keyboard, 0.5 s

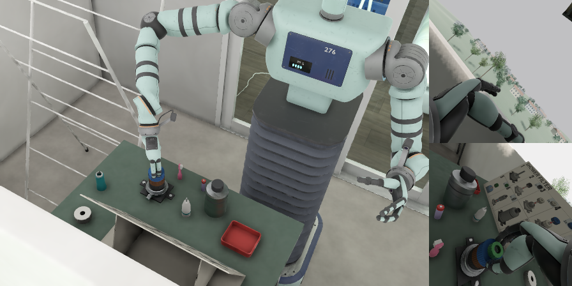R -117 1079 925, 0 100 2, 14 2 -99, 37, tips 13 14 105, 20 64 105, 5 64 105. L 397 781 612, -96 -14 -24, -25 1 97, 81, tips 13 10 103, 18 -89 104, 3 -89 105. Base. Camera 1188, 4 72 69, 100 -6 0

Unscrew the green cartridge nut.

R> s1 e56
